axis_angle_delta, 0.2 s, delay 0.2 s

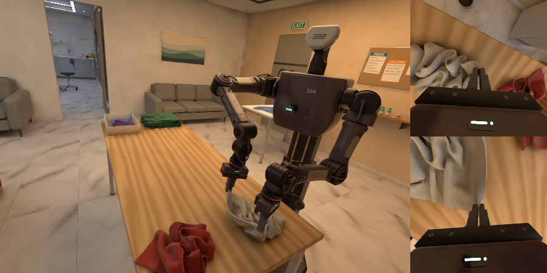R 469 -80 891, 12 -6 -99, 83 -54 13, 4. L 543 138 892, 14 1 -99, 98 11 14, 4. Base. Camera 1093 355 1423, -66 -66 -36, -73 67 11

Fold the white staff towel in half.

right position: 0.7 -1.1 4.9; rotation: -0.25 -0.53 0.81 12.8; gripper: 0.0
left position: -0.3 0.0 4.9; rotation: 0.06 -0.91 -0.41 7.6; gripper: 0.1
base: 0.0 0.0 0.0
